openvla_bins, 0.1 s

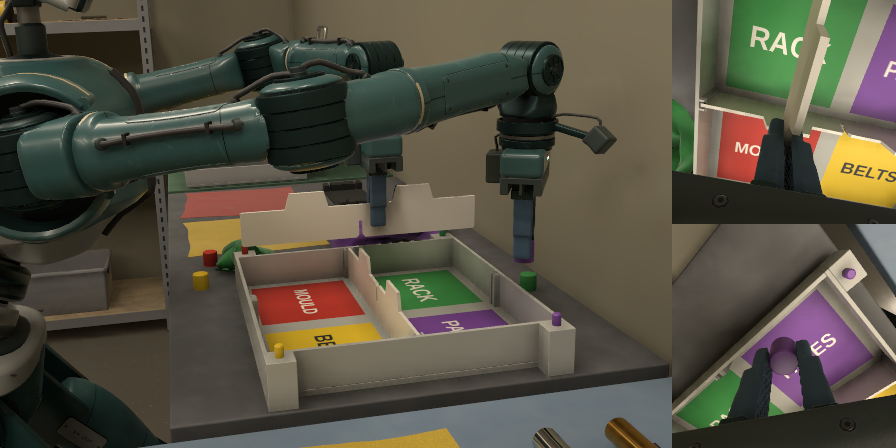R 226 25 966, 3 96 26, -32 26 -91, 23. L 57 -11 1123, 3 96 26, 19 25 -95, 3. Base. Camera 401, -4 -97 -25

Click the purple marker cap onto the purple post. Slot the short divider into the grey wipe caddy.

128 128 128 128 128 128 0 128 128 128 128 128 128 1 128 118 128
